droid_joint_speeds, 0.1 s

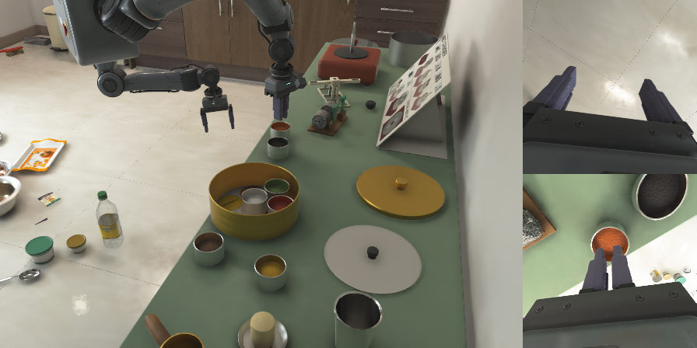R joints -41 128 17 115 -51 13 33, 415 -398 755, 0 0 -100, -96 -28 0, 12. L joints -3 -6 -27 97 3 -91 87, 386 3 536, 5 -16 -99, -89 44 -12, 94. Torso joints 220. Base. Camera -236 -1408 1352, 41 72 -56, 87 -50 0

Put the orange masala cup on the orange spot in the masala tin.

[-0.25, 0.02, 0.02, -0.06, 0.15, -0.13, 0.01, 0.87, 0.00, 0.00, 0.00, 0.00, 0.00, 0.00, 0.00, 0.00, 0.000, 0.000, 0.000, 0.00]
